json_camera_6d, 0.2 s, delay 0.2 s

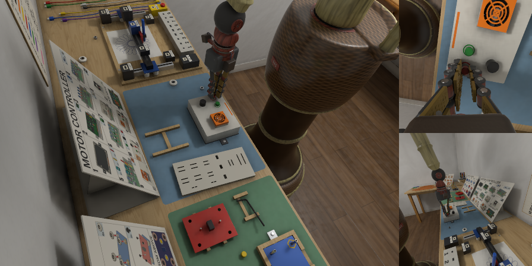R 50 -141 947, -11 58 80, -78 45 -43, 12. Base. Camera 755, 10 -58 -81
{"arm": {"position": [0.050, -0.141, 0.947], "rotation": [0.611, 0.677, -0.411, -0.785, 0.448, -0.428], "gripper": 0.012}, "base": [0.000, 0.000, 0.000]}

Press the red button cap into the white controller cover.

{"arm": {"position": [0.050, -0.138, 0.949], "rotation": [0.611, 0.676, -0.411, -0.785, 0.448, -0.429], "gripper": 0.007}, "base": [0.000, 0.000, 0.000]}
